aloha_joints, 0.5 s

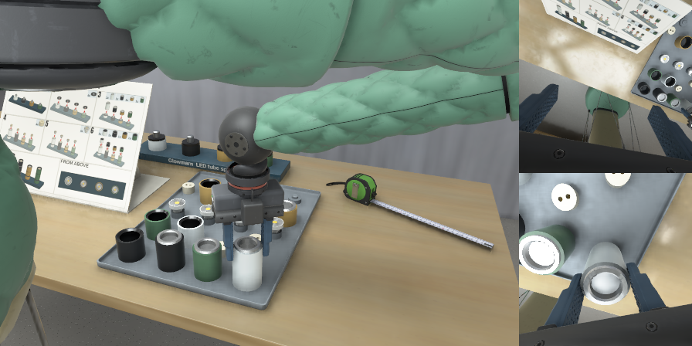R joints 84 67 -119 138 61 -70 54, 456 -284 74, 0 0 -100, 39 -92 0, 51. L joints 107 50 -89 122 -73 96 -107, 618 171 483, 0 0 -100, 0 -100 0, 110. Torso joints 817. Camera -150 -400 511, 89 14 -43, 16 -99 1
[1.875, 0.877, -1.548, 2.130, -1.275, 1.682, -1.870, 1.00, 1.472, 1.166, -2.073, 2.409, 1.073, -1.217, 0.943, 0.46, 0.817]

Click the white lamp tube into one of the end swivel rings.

[1.878, 0.877, -1.546, 2.126, -1.271, 1.685, -1.872, 1.00, 1.606, 1.141, -1.980, 2.434, 1.280, -1.314, 0.959, 0.36, 0.814]
